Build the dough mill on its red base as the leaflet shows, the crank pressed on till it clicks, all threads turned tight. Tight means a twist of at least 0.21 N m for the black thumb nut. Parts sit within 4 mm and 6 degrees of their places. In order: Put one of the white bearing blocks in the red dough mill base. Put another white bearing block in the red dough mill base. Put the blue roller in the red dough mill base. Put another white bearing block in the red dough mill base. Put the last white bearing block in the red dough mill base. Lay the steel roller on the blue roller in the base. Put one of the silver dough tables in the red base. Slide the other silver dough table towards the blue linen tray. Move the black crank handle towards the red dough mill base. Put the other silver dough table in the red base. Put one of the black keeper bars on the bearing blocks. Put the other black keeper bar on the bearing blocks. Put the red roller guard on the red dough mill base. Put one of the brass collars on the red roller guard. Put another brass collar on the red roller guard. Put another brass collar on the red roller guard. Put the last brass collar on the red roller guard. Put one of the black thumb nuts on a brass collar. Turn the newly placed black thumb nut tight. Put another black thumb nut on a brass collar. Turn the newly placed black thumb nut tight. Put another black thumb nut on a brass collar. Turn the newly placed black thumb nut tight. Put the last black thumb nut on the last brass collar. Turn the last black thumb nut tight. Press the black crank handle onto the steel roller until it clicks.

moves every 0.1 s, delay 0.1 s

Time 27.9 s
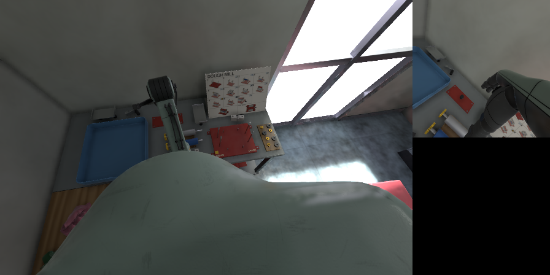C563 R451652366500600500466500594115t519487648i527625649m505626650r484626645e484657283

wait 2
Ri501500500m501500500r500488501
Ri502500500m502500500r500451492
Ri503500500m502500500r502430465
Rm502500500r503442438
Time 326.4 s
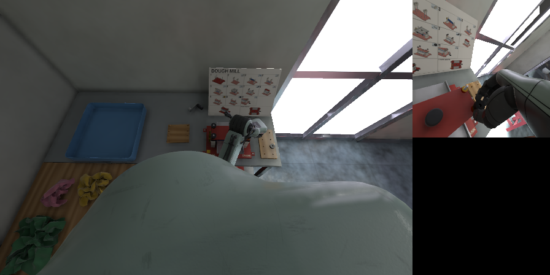C563 R558687348501600501587498549019t520536648i531574649m507574649r487552567e501664256

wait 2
R500501500t501513496i498493498m500495498
Rt500504499i499498499m500498499
Rt500499500i500501500m500501500
hold
Rt500499500i500501500m500501500
Rm500501500
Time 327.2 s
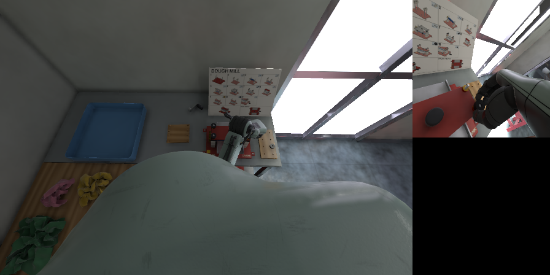C563 R558688347501600501587498549023t519534648i531577650m507576649r487552567e500664256

Rt500497500i500503500m500503500
Rt500493500i500508500m500508500r500498503
Ri500508500m501509500r500497507
Rt500497500i500505500m501505500r500497508
Rr500499507
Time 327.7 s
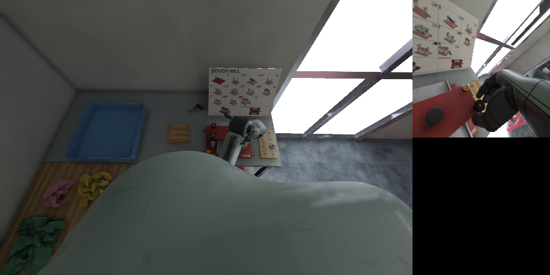C563 R558688347501600501587498549038t519528648i531584650m508585649r487549574e500664255

R501500501m500499501r500500505
R502500502499501500500
R504500502r500500502
R505500505499500501500
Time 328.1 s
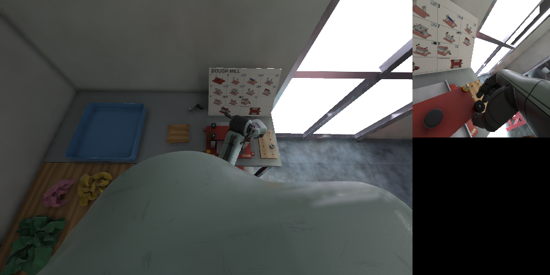C563 R559688348501600500588499548037t519528648i531585650m508584650r487549579e501664257

R504501514
R506500522
R515500520t502504500
R524500511t501508500
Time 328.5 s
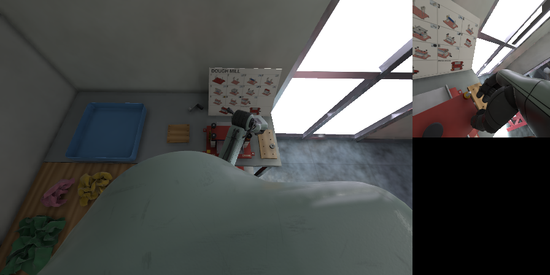C563 R564689356500600500588500548043t523522649i531585650m508584650r487549579e505663264

R526500493t499509500
R519500478t495508499
R501501471t492503499
R484501475t492497500
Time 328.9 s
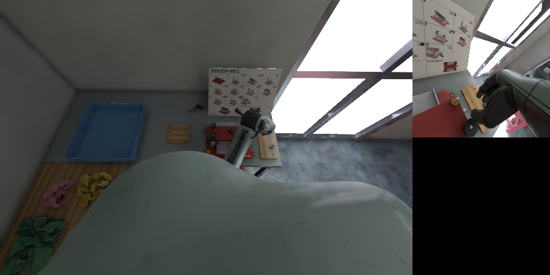C563 R569688349500600500588500548028t521537647i531585650m508584650r487549579e504663261

R474501491t496493501
R473502508t499491502
R485501521t503492501
R498501527t507496501
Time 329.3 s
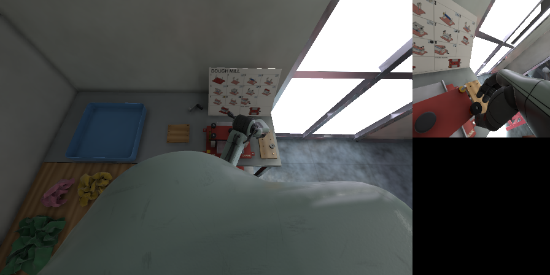C563 R560689350500600500588500548041t511524649i531585650m508584650r487549579e503664260

R513500522t509502500
R525500511t507508500
R526500493t503510499
R519500478t498510499
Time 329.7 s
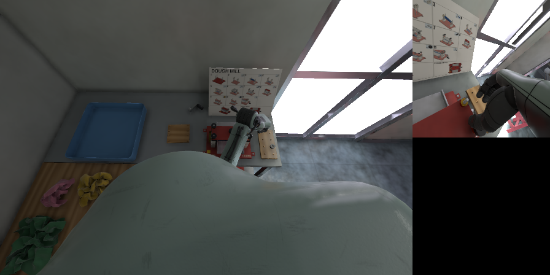C563 R568689354500600500588500548039t528526649i531585650m508584650r487549579e506662265

R502501471t492505499
R484502474t490498500
R473502490t493492501
R472502507t497488502
